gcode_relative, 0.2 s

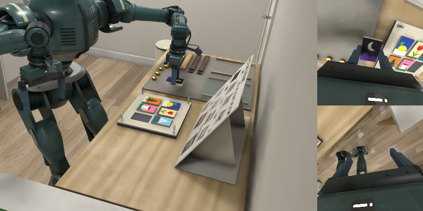R 327 -302 975, 0 -1 -100, 0 -100 1, 110. L 386 282 880, 0 0 -100, 43 -90 0, 49. Base. Camera 1136 -782 1504, -53 68 -51, 76 64 7

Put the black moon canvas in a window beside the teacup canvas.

T2 G91 G1 X7.6 Y-48.0 Z-0.8 A0.1 B0.1 C-0.8 S38.8
